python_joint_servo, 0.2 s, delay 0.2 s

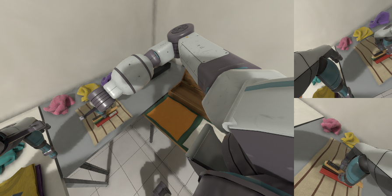R joints 116 45 -112 127 37 -74 98, 626 -98 880, 1 -1 -100, 100 -4 1, 11, tips 22 40 153, 30 72 154, 6 72 154. L joints 82 50 -57 140 43 -100 72, 560 128 1006, 1 0 -100, -100 0 -1, 119, tips 22 14 152, 30 -130 154, 6 -130 154. Torso joints 453. Base. Head -45 48. Camera 185 -55 1408, 47 -47 -74, -71 -71 0
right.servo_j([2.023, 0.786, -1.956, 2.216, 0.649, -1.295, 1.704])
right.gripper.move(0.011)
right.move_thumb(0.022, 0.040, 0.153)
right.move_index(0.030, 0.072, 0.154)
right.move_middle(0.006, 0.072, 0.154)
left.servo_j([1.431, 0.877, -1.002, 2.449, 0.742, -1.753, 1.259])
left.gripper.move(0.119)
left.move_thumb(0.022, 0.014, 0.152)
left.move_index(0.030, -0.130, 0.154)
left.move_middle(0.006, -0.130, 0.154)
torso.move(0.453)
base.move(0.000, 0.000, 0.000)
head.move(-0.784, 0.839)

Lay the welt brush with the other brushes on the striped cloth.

right.servo_j([1.997, 0.782, -1.960, 2.201, 0.626, -1.266, 1.690])
right.gripper.move(0.000)
right.move_thumb(0.023, 0.050, 0.150)
right.move_index(0.030, 0.067, 0.152)
right.move_middle(0.006, 0.068, 0.153)
